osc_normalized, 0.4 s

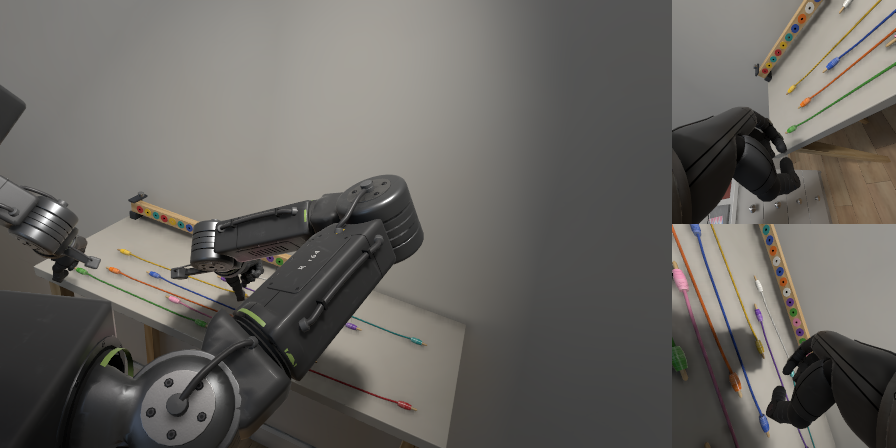R 510 -206 75, 0 -33 -94, 100 1 0, 8, tips 14 24 90, 15 53 91, 6 37 62, -8 34 56, -18 33 50. L 498 131 82, -1 31 -95, -100 -1 0, 2, tips 15 -28 88, 17 -48 88, 5 -36 61, -8 -34 55, -18 -33 49. Base. Camera -164 -278 647, 86 -11 -50, -3 -99 16

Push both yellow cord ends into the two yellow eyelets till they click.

[0.003, 0.003, -0.006, 0.000, 0.000, 0.000, 0.74, 0.001, -0.030, 0.020, -0.010, 0.050, 0.018, 0.000, 0.000, 0.000, -0.006, 0.000, 0.009, -0.009, 0.000, 0.003, 0.000, 0.003, -0.013, 0.005, -0.004, 0.003, 0.75, -0.010, 0.096, 0.048, -0.018, -0.108, 0.058, 0.003, 0.001, 0.020, 0.000, -0.003, 0.014, 0.000, 0.006, 0.012, 0.000, 0.000, 0.000]
